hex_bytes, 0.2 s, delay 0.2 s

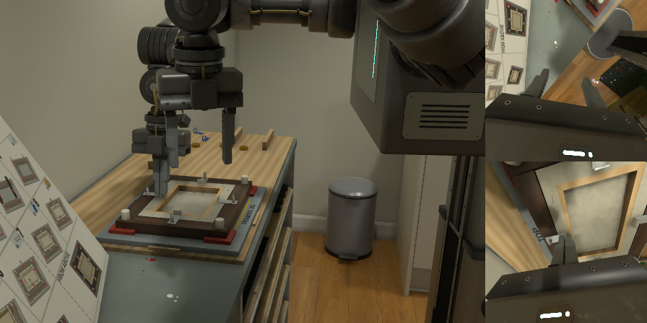R -164 409 1039, -3 99 -14, 98 0 -20, 1. L -57 236 722, 0 100 0, 97 0 23, 64. Base. Camera 472, 0 32 95, 100 -1 0

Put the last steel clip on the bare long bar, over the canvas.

8127FA7D77FD8007F3E238008008008008008006B6800800800
